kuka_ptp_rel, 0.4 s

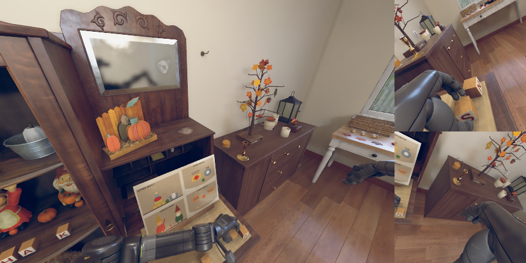R joints 52 110 -27 125 105 -68 18, 313 -398 465, 0 0 -100, 99 14 0, 96, tips 15 -12 123, 21 106 124, 4 106 125, -13 107 122, -28 104 102. L joints 43 14 -84 83 8 -31 56, 426 -133 47, 11 -33 -94, -73 61 -30, 44, tips 15 -17 124, 23 -76 125, 6 -76 125, -10 -40 66, -22 -39 60. Torso joints 356. Base. Camera 85 3 745, 89 6 -45, 7 -100 0

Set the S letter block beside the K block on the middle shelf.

L: PTP_REL {A1 -0.57, A2 -0.33, A3 0.13, A4 -0.98, A5 -0.55, A6 0.72, A7 -0.03}
L: GRIP(43.5)
